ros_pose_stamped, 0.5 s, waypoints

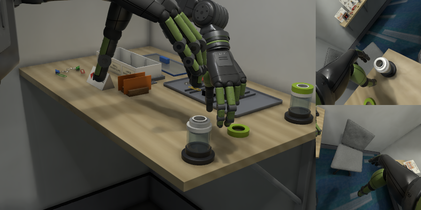R 397 -291 316, 0 0 -100, 100 0 0, 96, tips 15 -12 123, 21 106 124, 4 106 125, -13 107 122, -28 104 102. L 537 88 105, 0 0 -100, -26 96 0, 69, tips 15 -5 125, 23 -89 126, 7 -89 125, -10 -40 66, -21 -39 59. Base. Camera 416 -818 481, -1 93 -37, 100 1 0
right_pose: {position: {x: 0.3971, y: -0.2908, z: 0.3162}, orientation: {x: 0.707, y: 0.707, z: 0.001, w: 0.000}}
right_gripper: {position: 0.0960}
right_thumb: {thumb_x: 0.0149, thumb_y: -0.0120, thumb_z: 0.1231}
right_index: {index_x: 0.0211, index_y: 0.1056, index_z: 0.1242}
right_middle: {middle_x: 0.0039, middle_y: 0.1063, middle_z: 0.1253}
right_ring: {ring_x: -0.0125, ring_y: 0.1067, ring_z: 0.1216}
right_little: {little_x: -0.0281, little_y: 0.1044, little_z: 0.1022}
left_pose: {position: {x: 0.5366, y: 0.0878, z: 0.1046}, orientation: {x: 0.132, y: -0.991, z: -0.002, w: 0.001}}
left_gripper: {position: 0.0686}
left_thumb: {thumb_x: 0.0150, thumb_y: -0.0051, thumb_z: 0.1247}
left_index: {index_x: 0.0234, index_y: -0.0886, index_z: 0.1256}
left_middle: {middle_x: 0.0065, middle_y: -0.0887, middle_z: 0.1255}
left_ring: {ring_x: -0.0097, ring_y: -0.0401, ring_z: 0.0658}
left_little: {little_x: -0.0211, little_y: -0.0393, little_z: 0.0592}
base: {forward: 0.0000, left: 0.0000, turn_left: 0.000}

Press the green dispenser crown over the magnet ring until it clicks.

right_pose: {position: {x: 0.3975, y: -0.2908, z: 0.3160}, orientation: {x: 0.707, y: 0.707, z: 0.001, w: 0.000}}
left_pose: {position: {x: 0.6017, y: 0.1642, z: 0.0599}, orientation: {x: 0.305, y: -0.952, z: -0.002, w: -0.001}}
left_gripper: {position: 0.0691}
left_thumb: {thumb_x: 0.0151, thumb_y: -0.0047, thumb_z: 0.1247}
left_index: {index_x: 0.0234, index_y: -0.0888, index_z: 0.1256}
left_middle: {middle_x: 0.0065, middle_y: -0.0889, middle_z: 0.1257}
left_ring: {ring_x: -0.0097, ring_y: -0.0401, ring_z: 0.0659}
left_little: {little_x: -0.0211, little_y: -0.0392, little_z: 0.0589}
